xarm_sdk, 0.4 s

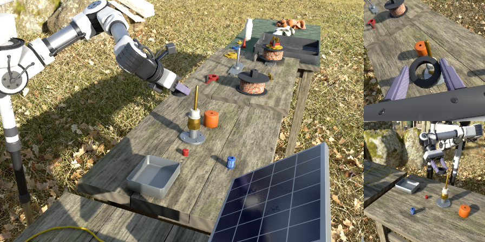R 794 14 202, 56 60 -57, 73 -69 -2, 54. Camera 865 -1024 612, -5 89 -45, 99 8 6
arm.set_servo_cartesian([794.3, 13.7, 202.1, -178.4, -55.5, 45.2])
arm.set_gripper_position(417)

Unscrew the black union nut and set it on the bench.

arm.set_servo_cartesian([769.7, -1.8, 106.3, -178.5, -54.8, 27.6])
arm.set_gripper_position(336)
